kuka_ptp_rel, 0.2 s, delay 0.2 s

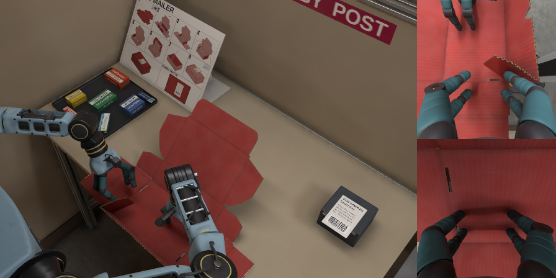R joints 64 29 -87 89 67 -80 -29, 463 -97 817, 0 0 -100, 0 100 0, 70, tips 18 -43 131, 19 43 131, -19 45 131, -19 -44 131. L joints 40 51 -61 111 79 -65 47, 407 102 859, -1 -50 -87, -100 1 1, 54, tips 18 36 131, 19 -34 131, -19 -34 131, -19 34 131. Torso joints 725. Base. Camera 44 -576 1919, 48 44 -76, 67 -74 0

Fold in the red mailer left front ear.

R: GRIP(51.7)
R: SET_index({index_x 0.0, index_y 3.3, index_z -0.1})
R: SET_middle({middle_x 0.0, middle_y 1.6, middle_z -0.2})
R: SET_ring({ring_x 0.0, ring_y -2.8, ring_z -0.1})
L: PTP_REL {A1 -0.48, A2 2.86, A3 1.37, A4 -0.26, A5 2.76, A6 0.08, A7 -3.26}
L: GRIP(58.7)
